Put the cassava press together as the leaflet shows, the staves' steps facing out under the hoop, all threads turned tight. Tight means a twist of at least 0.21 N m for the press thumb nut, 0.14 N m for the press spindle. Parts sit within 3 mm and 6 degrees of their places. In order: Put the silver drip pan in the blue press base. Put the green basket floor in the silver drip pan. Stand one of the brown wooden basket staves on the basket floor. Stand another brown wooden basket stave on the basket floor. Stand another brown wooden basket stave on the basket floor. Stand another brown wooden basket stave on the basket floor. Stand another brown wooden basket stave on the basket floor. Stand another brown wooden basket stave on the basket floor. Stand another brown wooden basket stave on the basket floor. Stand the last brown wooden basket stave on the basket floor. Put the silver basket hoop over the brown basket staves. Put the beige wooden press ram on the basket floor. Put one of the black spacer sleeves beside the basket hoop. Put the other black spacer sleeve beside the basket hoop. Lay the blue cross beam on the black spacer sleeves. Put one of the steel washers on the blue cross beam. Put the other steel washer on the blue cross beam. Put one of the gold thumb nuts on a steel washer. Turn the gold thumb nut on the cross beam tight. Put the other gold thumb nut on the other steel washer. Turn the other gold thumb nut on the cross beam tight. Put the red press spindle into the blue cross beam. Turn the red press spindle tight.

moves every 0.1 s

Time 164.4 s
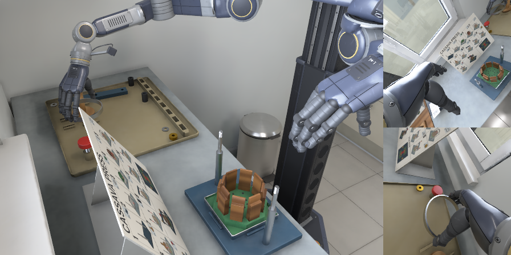C537 R407645483500600500478500402096t516481620i522610622m504608625r487604622l472602603e468589560 L552582362500600500599500514096t515512623i521394624m504394625r487393622l472396602e628587380

R503437498e498466502
R512439492t497507501i499490503r500499500e501467503
R522444486e502467502
R534459478500501500500e503471502
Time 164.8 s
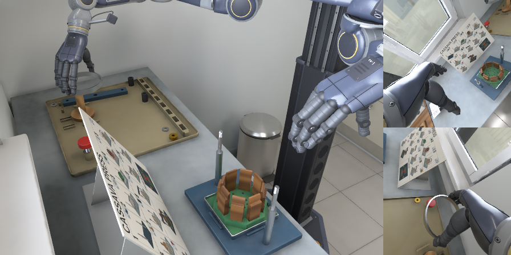C537 R414620479499600500478500402096t515481619i522609622m504608625r487604622l472602603e469574562 L552583362500600500599500514096t515512623i521394624m504394625r487393622l472396602e628587380

R545474470e503478501
R551486466500501500500e501486498
R552495465e498496494
R552499464e495505490
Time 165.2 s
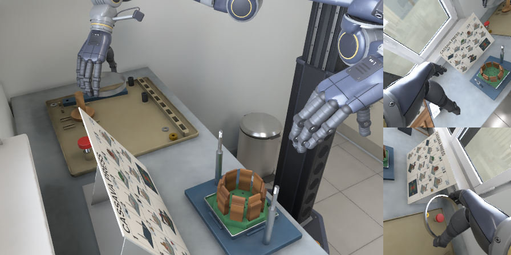C537 R436615463499600500477500403096t515481619i522609622m504608625r487604622l472602603e469567562 L552583362500600500599500514096t515512623i521394624m504394625r487393622l472396602e628587379

R552500464499501499500e493502483
R553499465e492501478
R553499465t498506502r501498500e492497474
R553499464500501500500e493490467
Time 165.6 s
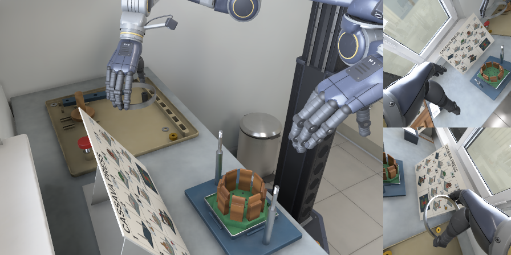C537 R459615447500600500476500403096t515480619i522609622m504607625r487603622l472602603e466567553 L552583362500600500599500514096t515512623i521394624m504394625r487393622l472396602e628587379

R553499464e494487462
R553499465e496487459
R552499465499501500500e499487454
R552499465e503486450
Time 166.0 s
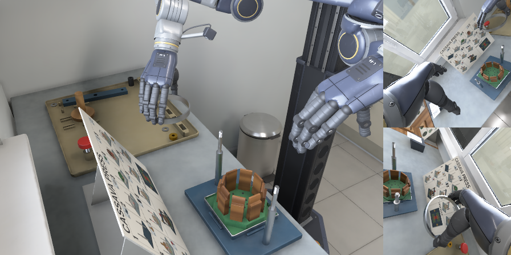C537 R482616431499600500474500403096t515480619i522608622m504607625r488603622l472602603e465561535 L552583362500600500599500514096t515512623i521394624m504394625r487393622l472396602e628587379

R552499466500501499500
R552498466t499506502r500499500
R552499465499501500500e515494444
R553499465499501500500e521493444
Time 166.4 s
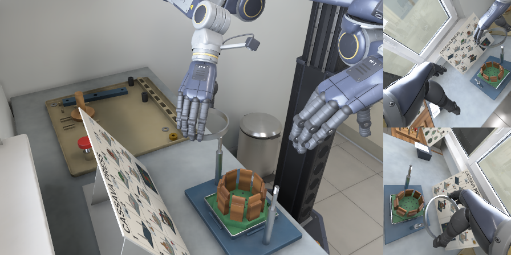C537 R505616415500600500473500404096t515479619i522608622m504607625r487603622l472602603e470557511 L552583362500600500599500514096t515512623i521394624m504394625r487393622l472396602e628587379

R552500466500501500500e525498445
R547507470500501500500e525505451
R540517475e523510459
R526534484t500507501e516517470
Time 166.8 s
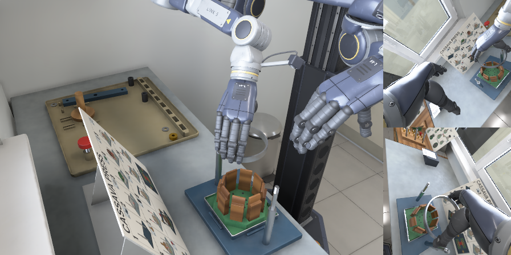C537 R525621402500600500472500404096t515479619i522608622m504607625r487603622l472602603e481558489 L552583361500600500599500514096t515512623i521394624m504394625r487393622l472396602e628587379

R513547493499500500500e508525480
R504548499e503528487
R500541501e501524492
R500531502e501517495
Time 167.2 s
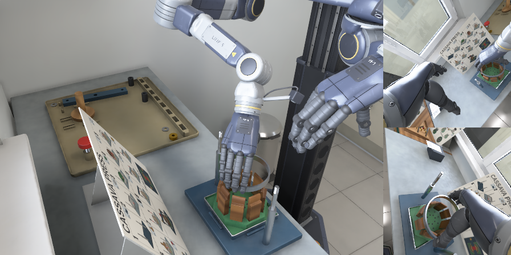C537 R527641401500600500472500404096t516480618i522608622m504607625r487603622l472602603e483568483 L552583362500600500599500514096t515512623i521394624m504394625r487393622l472396602e628586379

R501521502e501510497
R500510502e501505498
Re500504499
hold
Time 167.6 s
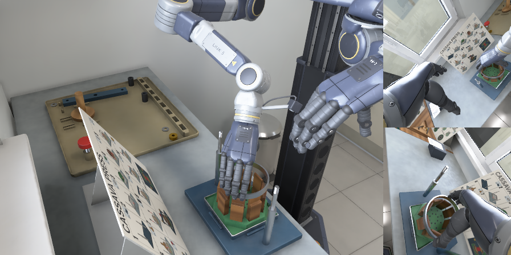C537 R527645401500600500472500404096t516480618i522608622m504607625r487603622l472602603e483571482 L552582362500600500599500514096t515512623i521394624m504394625r487393622l472396602e628586379

hold
hold
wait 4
R500498502
hold
